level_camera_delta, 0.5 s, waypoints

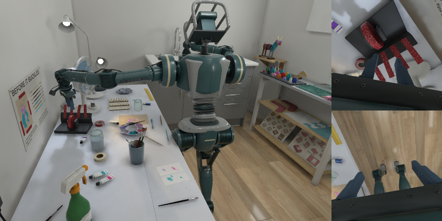R 169 419 1676, 0 100 0, 97 0 23, 110. L -562 538 1195, 0 98 17, -70 -12 70, 39. Base. Camera 685, 1 42 91, 100 -3 0

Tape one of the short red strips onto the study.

R500500500 L489481543516578518500 B500500500
